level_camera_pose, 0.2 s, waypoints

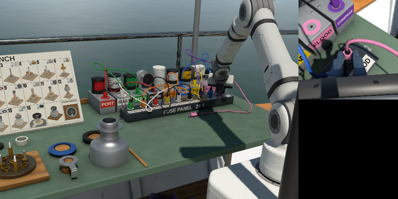R 358 519 1611, 20 70 68, 96 0 -28, 16. Camera 1429, 1 34 94, 100 -3 0
R589630653520570568596500472016

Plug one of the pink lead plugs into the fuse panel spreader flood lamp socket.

R589629653520570568596500472028
